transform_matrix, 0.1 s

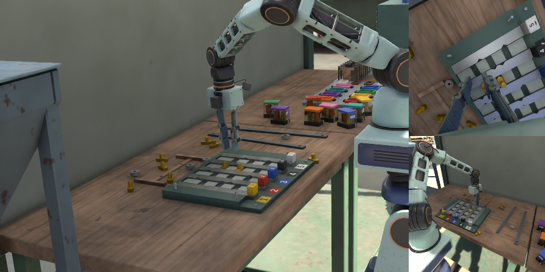R 537 2 963, -2 -7 -100, -97 25 0, 30. Base. Camera -335 1634 1539, 49 -83 -28, -87 -49 -6
matrix: -0.251 -0.968 -0.022 0.537 -0.965 0.252 -0.069 0.002 0.072 0.004 -0.997 0.963; gripper: 0.030
base: 0.000 0.000 0.000

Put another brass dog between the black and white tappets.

matrix: -0.243 -0.970 -0.014 0.575 -0.969 0.243 -0.046 -0.040 0.048 0.003 -0.999 0.963
